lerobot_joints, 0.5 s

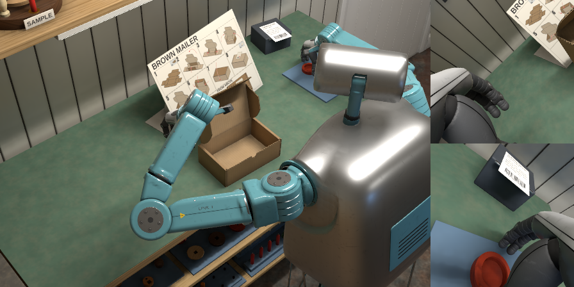R joints 66 50 -47 61 45 -59 33, 655 -504 814, 0 0 -100, 90 -43 0, 74, tips 15 3 124, 21 91 125, 4 92 125. L joints 88 64 -37 135 79 -108 60, 425 272 1073, -1 0 -100, -100 0 1, 50, tips 15 -15 125, 21 -79 126, 4 -79 125. Torso joints 226. Base. Camera -526 964 2197, 55 -47 -69, -65 -76 -1
{"right_j1.pos": 66.1, "right_j2.pos": 49.8, "right_j3.pos": -47.3, "right_j4.pos": 60.6, "right_j5.pos": 45.0, "right_j6.pos": -58.6, "right_j7.pos": 32.7, "right_grip.pos": 77, "right_thumb_x.pos": 15.3, "right_thumb_y.pos": 2.5, "right_thumb_z.pos": 124.2, "right_index_x.pos": 21.2, "right_index_y.pos": 91.2, "right_index_z.pos": 125.3, "right_middle_x.pos": 4.1, "right_middle_y.pos": 92.0, "right_middle_z.pos": 125.2, "left_j1.pos": 87.7, "left_j2.pos": 63.5, "left_j3.pos": -37.3, "left_j4.pos": 135.0, "left_j5.pos": 78.9, "left_j6.pos": -108.0, "left_j7.pos": 59.9, "left_grip.pos": 52, "left_thumb_x.pos": 14.9, "left_thumb_y.pos": -14.6, "left_thumb_z.pos": 124.6, "left_index_x.pos": 21.3, "left_index_y.pos": -79.2, "left_index_z.pos": 125.7, "left_middle_x.pos": 3.9, "left_middle_y.pos": -79.5, "left_middle_z.pos": 125.4, "t1.pos": 226.4, "forward.pos": 0.0, "left.pos": 0.0, "turn_left.pos": 0.0}

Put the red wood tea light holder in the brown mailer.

{"right_j1.pos": 65.1, "right_j2.pos": 49.4, "right_j3.pos": -47.1, "right_j4.pos": 59.8, "right_j5.pos": 44.9, "right_j6.pos": -57.0, "right_j7.pos": 32.8, "right_grip.pos": 57, "right_thumb_x.pos": 15.3, "right_thumb_y.pos": 13.0, "right_thumb_z.pos": 124.2, "right_index_x.pos": 21.2, "right_index_y.pos": 81.2, "right_index_z.pos": 125.3, "right_middle_x.pos": 4.1, "right_middle_y.pos": 82.1, "right_middle_z.pos": 125.2, "left_j1.pos": 87.6, "left_j2.pos": 63.6, "left_j3.pos": -37.3, "left_j4.pos": 135.0, "left_j5.pos": 78.9, "left_j6.pos": -107.9, "left_j7.pos": 59.9, "left_grip.pos": 52, "left_thumb_x.pos": 15.0, "left_thumb_y.pos": -14.3, "left_thumb_z.pos": 124.6, "left_index_x.pos": 21.3, "left_index_y.pos": -79.4, "left_index_z.pos": 125.7, "left_middle_x.pos": 3.9, "left_middle_y.pos": -79.0, "left_middle_z.pos": 125.3, "t1.pos": 226.4, "forward.pos": -0.1, "left.pos": -0.1, "turn_left.pos": 0.0}
